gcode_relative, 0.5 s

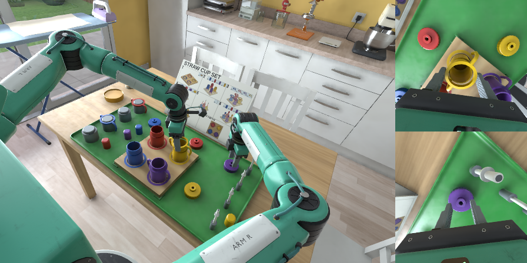R 720 -161 56, 0 0 -100, -70 -72 0, 40. L 600 35 120, 5 -10 -99, -88 -47 0, 67. Base. Camera 131 -329 721, 63 39 -67, 60 -80 10

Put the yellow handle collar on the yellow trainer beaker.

T1 G91 G1 X0.1 Y0.1 Z-0.1
T2 G91 G1 X3.9 Y-4.9 Z-13.5 A2.5 B1.4 C0.0 S51.9
